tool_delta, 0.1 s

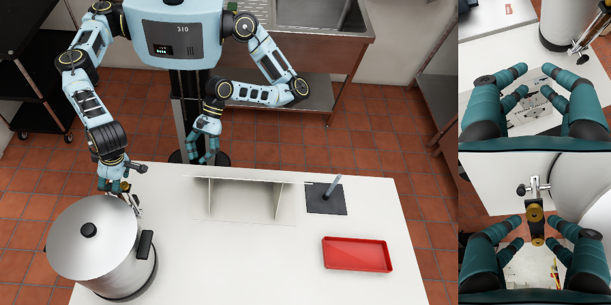R -307 768 427, -20 98 4, -16 1 -99, 33, tips 19 -25 130, 19 25 131, -19 24 131, -19 -24 131. L -74 784 524, -28 71 -65, -92 0 39, 17, tips 19 17 131, 19 -17 131, -19 -17 131, -19 17 131. Base. Camera 1984, 2 82 57, 100 -3 0

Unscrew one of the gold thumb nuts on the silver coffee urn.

R506490510514500570499t500500500i500500500m500500500r500500500 L500500500500500500501t500500500i500500500m500500500r500500500 B500500500
